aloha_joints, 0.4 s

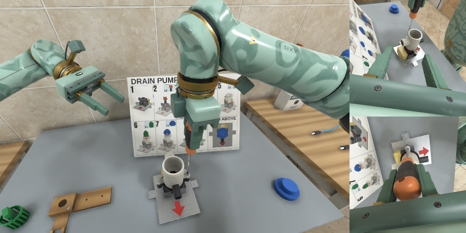R joints 107 10 -73 98 -133 136 107, 434 5 235, 0 0 -100, -92 -38 0, 33. L joints 93 58 -69 84 -69 106 -108, 503 225 262, -23 -85 -47, -97 26 0, 54. Torso joints 242. Base. Head 8 39. Camera 194 12 487, 77 10 -63, 13 -99 0
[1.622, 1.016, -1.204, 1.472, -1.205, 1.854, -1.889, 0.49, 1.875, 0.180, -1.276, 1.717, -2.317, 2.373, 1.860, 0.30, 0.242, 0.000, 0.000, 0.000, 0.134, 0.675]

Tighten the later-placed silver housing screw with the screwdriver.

[1.622, 1.017, -1.203, 1.473, -1.205, 1.853, -1.889, 0.49, 1.973, 0.207, -1.385, 1.718, -2.124, 2.195, 1.051, 0.21, 0.242, 0.000, 0.000, 0.000, 0.133, 0.675]
